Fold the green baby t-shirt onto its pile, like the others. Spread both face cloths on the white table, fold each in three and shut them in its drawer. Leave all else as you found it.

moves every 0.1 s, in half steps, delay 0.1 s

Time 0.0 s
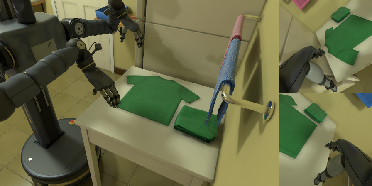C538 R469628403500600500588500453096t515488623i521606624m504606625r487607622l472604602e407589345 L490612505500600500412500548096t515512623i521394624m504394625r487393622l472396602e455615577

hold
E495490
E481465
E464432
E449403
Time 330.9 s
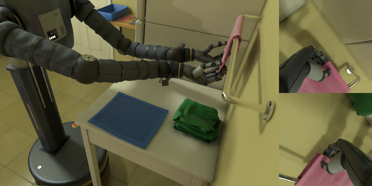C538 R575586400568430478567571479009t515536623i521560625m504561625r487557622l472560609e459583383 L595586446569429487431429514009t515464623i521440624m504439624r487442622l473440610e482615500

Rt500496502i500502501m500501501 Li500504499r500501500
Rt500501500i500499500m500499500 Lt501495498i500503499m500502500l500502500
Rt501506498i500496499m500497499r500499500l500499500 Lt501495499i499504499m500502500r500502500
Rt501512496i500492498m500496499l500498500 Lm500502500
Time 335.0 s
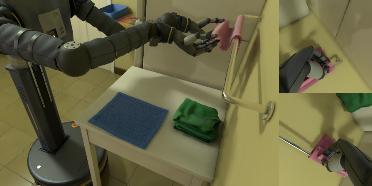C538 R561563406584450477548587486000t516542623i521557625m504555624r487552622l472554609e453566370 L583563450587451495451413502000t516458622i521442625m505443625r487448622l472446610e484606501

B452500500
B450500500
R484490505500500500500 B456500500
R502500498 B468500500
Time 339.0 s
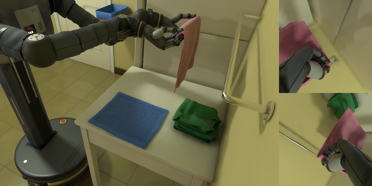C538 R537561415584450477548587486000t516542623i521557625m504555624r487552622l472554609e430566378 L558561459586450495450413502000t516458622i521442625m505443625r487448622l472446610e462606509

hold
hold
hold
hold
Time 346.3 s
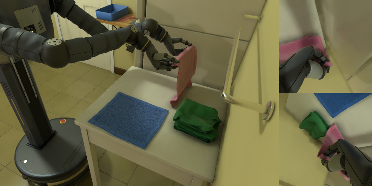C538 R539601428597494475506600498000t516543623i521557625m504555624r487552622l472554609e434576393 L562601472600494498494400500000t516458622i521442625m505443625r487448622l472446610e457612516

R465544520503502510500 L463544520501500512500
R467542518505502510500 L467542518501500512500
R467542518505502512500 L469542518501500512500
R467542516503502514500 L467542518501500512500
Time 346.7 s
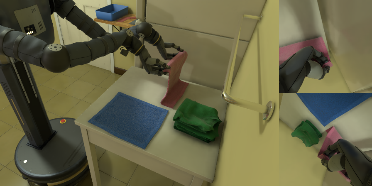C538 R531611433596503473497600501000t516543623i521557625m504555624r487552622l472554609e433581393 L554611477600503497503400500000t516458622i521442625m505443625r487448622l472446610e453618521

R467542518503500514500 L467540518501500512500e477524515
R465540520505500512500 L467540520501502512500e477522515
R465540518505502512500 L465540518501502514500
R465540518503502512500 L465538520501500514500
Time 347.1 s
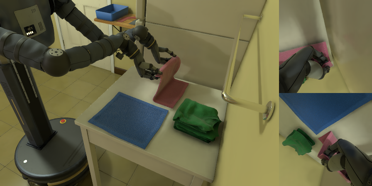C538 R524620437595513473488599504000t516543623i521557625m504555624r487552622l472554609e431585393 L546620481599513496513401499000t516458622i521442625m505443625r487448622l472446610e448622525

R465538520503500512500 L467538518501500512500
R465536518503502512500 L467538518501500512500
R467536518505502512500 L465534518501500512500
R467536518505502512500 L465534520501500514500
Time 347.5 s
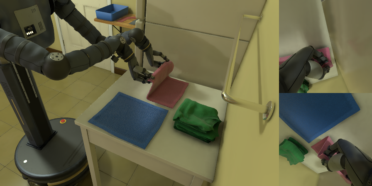C538 R516629440593522472479598506000t516543623i521557626m504555624r487552622l472554609e430589394 L539629485597522496522402499000t516457622i521442625m505443625r487448622l472446610e443625530

R465534518505502512500 L465536518501502514500
R465532518503502512500 L467532518501502512500
R467530518503502512500 L467530518501500512500e477512513
R467526518505502512500 L467526518501500512500e477512511
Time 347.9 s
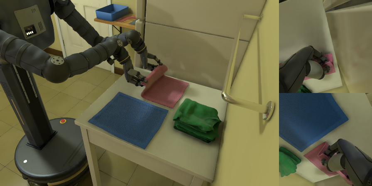C538 R509636444591530472471595509000t516543623i521557626m504555624r487552622l472554609e429592395 L532636488595530495530405498000t516457622i521442625m505443625r487448622l472446610e440627533

R467522518505502512500 L467524518501502512500
R467518518503502510500 L469518518501502510500
R469516518502502508500 L467514518500500508500
R469514516502502508500 L469512518500500508500
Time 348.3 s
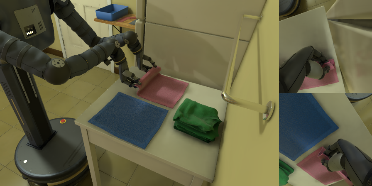C538 R501642449588539471463592512000t516543623i521557626m504555624r487552622l472554609e428596397 L524642493592539494539408497000t516457622i521442625m505443625r487448622l472446610e434630538

R469512516502500506500 L469512518500500506500
R469508516502500506500 L471510516500502506500
R471508514 L471506516500502506500e481506513
R473506515502500504500 L473506515500500506500
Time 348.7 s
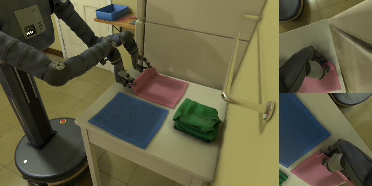C538 R494644452586543472459590514000t516543623i521557626m504555624r487552622l472554609e427598398 L517644496590543494543410497000t516457622i521442625m505443625r487448622l472446610e429631542

R473506515502500506500e500500502 L473506513500500504500
R475504513 L477504513500500504500
R479502511500500502500 L479502511
R486502507500500502500 L486500507500500502500
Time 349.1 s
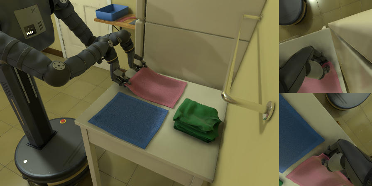C538 R489646455584546472457589514000t516543623i521557626m504555624r487552622l472554609e427598398 L512646499588546494546411497000t516457622i521442625m505443625r487448622l472446610e427631544

R496500502
hold
hold
hold
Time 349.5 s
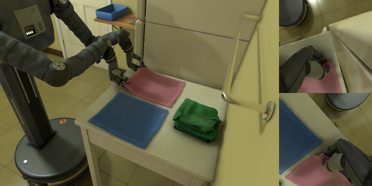C538 R488646456584547472456588515000t516543623i521557626m504555624r487552622l472554609e427598399 L510646500588547494547412497000t516457622i521442625m505443625r487448622l472446610e426631545

R488500505 L490502505
R478500509 L480502509
R475500511 L477500511
R477500511 L477500511
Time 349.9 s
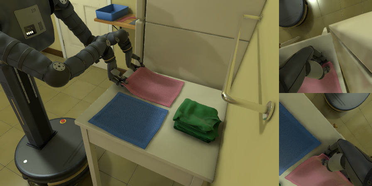C538 R485646457584547472456588514000t516543623i521557626m504555624r487552622l472554609e427599399 L507646501588547494547412497000t516457622i521442625m505443625r487448622l472446610e423631548

R479502511 L479502511500502500500
R479502511 L481502511
R479500511 L481502511e480504509
R479500511 L479502511
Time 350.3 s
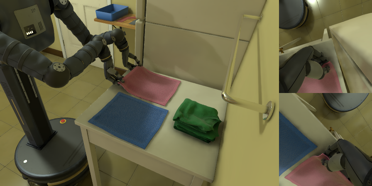C538 R480646460584547472456589514000t516543623i521557626m504555624r487552622l472554609e426601400 L503646504588547493547412496000t516457622i521442625m505443625r487448622l472446610e419632551

R480500509 L480500509
R484502507 L484500509
R490502505t500505498i500493498m501498500r500501500l500501500 L490500507
R492500504t500497500i500498499m500502500r500505500l500505500 L494500504t500494498m500504498
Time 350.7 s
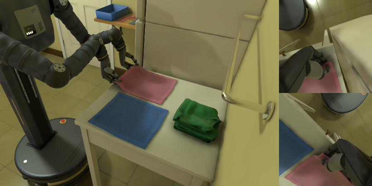C538 R476647461584547472456588514000t516543623i521557626m504555624r487552622l472554609e426602401 L499647506588547493547412496000t516457622i521442625m505443625r487448622l472446610e415632553

Rt499492502i500501500m500503501r500507500l500506500 L496500502500500498500t500497499i499506498m500503498r500498500l500499500
R496498502t499490502i500503500m500505501r500508500l500506500 L496500502t499505501i499500499m500498499r500493500l500494500
Rt500490502i500505500m500505501r500506500l500507500 L496498502t499510502i500497500m500496500r500490500l500492500
R496500502500500498500t500494500r500504500 L496498500t499511502i500496500m500495500l500492500
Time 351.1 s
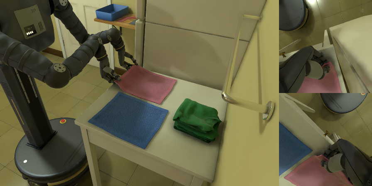C538 R475646462584547472456589514009t515535624i521559626m504559625r487559622l473560609e426602401 L498647506588546493546411496002t516460622i521442625m504442625r487444622l472442610e414632554

R496500500t500496500i500504500m500504500r500504500l500506500 L496500500500500498500t499510502i500494501m500494501r500493500l500493500
R496498502l500503500 L496500502i500496500l500495500
R494498502t500497500i500503500m500503500r500504500l500503500 L494500504t500504500i500496500m500497500r500496500l500496500
R492500504500500498500t500497500i500503500m500503500r500503500l500503500 L492500504m500497500r500497500l500497500
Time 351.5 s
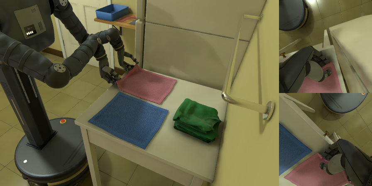C538 R474646462584546472457589514018t515530624i521563625m504563626r487563622l473566609e426602401 L497646507589545493545411496019t515470625i521437626m504436625r487436622l472434610e413632555

R490500505 L490498505500500498500t500502500i500498500
R488500507t500498500i500502500m500503500r500502500l500503500 L488498505t500502500i500498500m500498500r500498500l500497500
R486500507500500498500 L488500505
R486500507t500498500i500502500r500502500 L488500505500500498500t500502500i500498500m500498500r500498500
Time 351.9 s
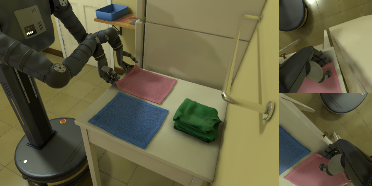C538 R472646464585545472458589514024t515527624i521566625m504567626r487567622l473570609e425603402 L495646508589545493544410496024t515473624i521433625m504433625r487433622l472431610e411631557

R488498507500500498500 L486498507
R488498507498500498500i500502500m500501500r500502500l500501500 L486498507500500496500r500498500l500499500e480502505
R486498507498500496500 L488498507i500499500
R486496505498500494500t500498500i500501500m500501500l500502500 L486498505500500496500t500501500i500499500m500499500l500498500
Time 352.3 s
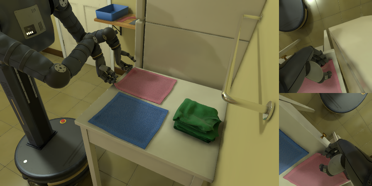C538 R470646465586543472459590514027t515526624i521568625m504568626r487569622l473570609e425603403 L493646509590543493543410496027t515474624i521432625m504432625r487431622l472430610e408631558

R488496503 L486496505500500494500
R488496503500500496500i500501500m500501500r500501500 L486494505500500494500t500502500i500499500m500499500r500499500
R486494505500500494500e494508504 L486494503500500494500
R486494505498500494500e492512506 L488494503
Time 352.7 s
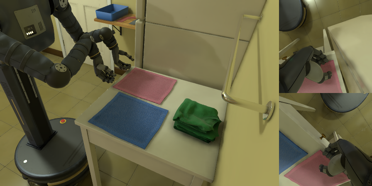C538 R467645466587540471462592513030t514524624i521569625m504569626r487570622l473572609e425603403 L490645510592540493539408497029t514475624i521431625m504431625r487430622l472428610e404631560

R492496502e494510504 L492496502500500498500
hold
hold
hold
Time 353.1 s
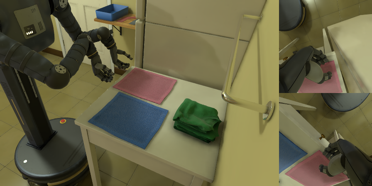C538 R465644467588538471464593512031t514524624i521570625m504570626r487570622l473572609e424605404 L488644511592538492538407497031t514476624i521430625m504430625r487430622l472428610e402630561

R505486490t501499500i500501500m500501500r500501500l500501500 L505486490i500499500m500499500l500499500
R511472479m500502500 L511472479500498500500t501501500r500499500
R515468475506506498500 L513468473494494500500i500499500m500499500
R515470475512512497500t500498500i500501500r500501500l500501500 L513470473488488501500t500502500i500499500m500499500r500498500l500499500
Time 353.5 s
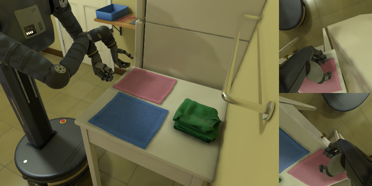C538 R467640464588537471465593513032t515523624i521571625m504571626r487571622l473573609e425603401 L490640508592538493538407498032t515477624i521430625m504430625r487429622l472427610e407631558

R515470477518518495500 L515470475482482501500t500501500i500499500m500499500e525520449
R515472479522522493500i500501500m500501500r500501500l500502500e503488476 L517472475478478501500t500501500i500498500m500498500l500498500
R517476479522526493500i500501500e507480476 L517474477476476503500t500501500i500499500m500499500
R519478481522526493500t500499500i500501500r500501500e507478478 L517478477476474503500i500499500m500499500r500499500
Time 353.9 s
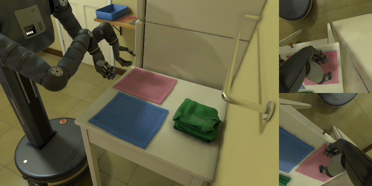C538 R470634458585539463472591530035t515522624i521572625m504572626r487572622l473574609e425601395 L493634503592538501538409517035t515478624i521428625m504428625r487427622l472426610e413636546

R521484483524524493500i500501500e501488480 L519484479476474503500t500501500
R521488485524524495500 L521488481476474503500t500501500
R523492487522526495500 L521492483478476503500
R525498487522526495500 L523496485478476503500
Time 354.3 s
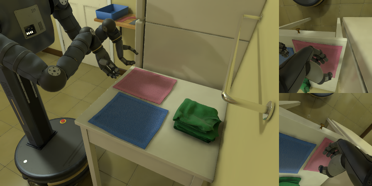C538 R475631455578542455483585550036t515521624i521573626m504572626r487573622l473575609e425600392 L497631499590542512535415540036t515479624i521428625m504428626r487427622l472425610e417638535

R527500489522526493500 L525500487478474503500
R527498487522526493500 L527500485478474503500
R527498487524524495500 L527498483476474503500e516500469
R529498486524524495500 L527498485476474503500e523496483
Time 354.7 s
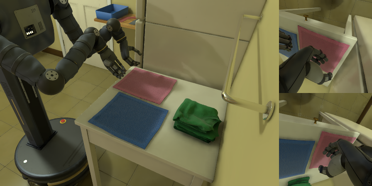C538 R480631452570547447499575566036t515521624i521573626m504572626r487573622l473575609e422603391 L503631496585548521527425560036t515479624i521428625m504428626r487427622l472425610e420638527

R529498486522526495500 L529498484478474503500e526492493
R529498486522526495500 L531498484478476503500e526490493
R531498484522526495500 L531498484478476505500e523492483
R529498484522526497500 L529498484478474505500e523492483
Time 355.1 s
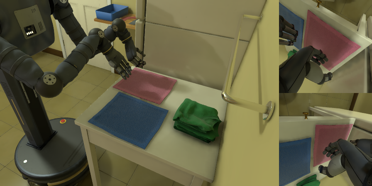C538 R487631448561555443515563576036t515521624i521573626m504572626r487573622l473575609e421606391 L509631493579554529516437576036t515479624i521428625m504428626r487427622l472425610e426636524

R529498484522526497500 L531498484478474505500e524488491
R531498484522526497500 L531498484478474505500e526488497
R531498486522526497500 L531496486478474505500e526488495
R529498486520526497500 L529498486480474505500e521490485
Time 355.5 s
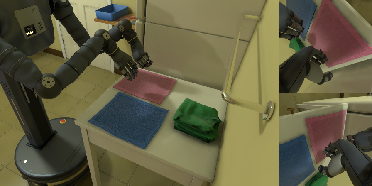C538 R493631445550563441533549581036t515521624i521573626m504572626r487573622l473575609e420607391 L516631489570563534502451587036t515479624i521428625m504428626r487427622l472425610e432634522

R529498484520526495500 L529498484480474505500e519488485
R529498484522526497500 L529498484478474505500e522486493
R529498484522526497500 L531498486478474505500e524486499
R529498486520526497500 L529498488480474505500e524486497
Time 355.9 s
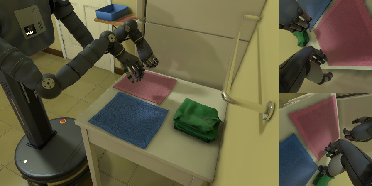C538 R499631441540572443550535579036t515521624i521573626m504572626r487573622l473575609e420608393 L522631486560572536485465593036t515479624i521428625m504428626r487427622l472425610e437631520

R527498487520526497500 L529498488480472505500e519488489
R525498485522526499500e504494500 L527498489480472505500e519488489
R525498485522528499500e508486494 L525496489480474507500e520486493
R525496485520528497500e508486496 L526498491480474507500e517486489
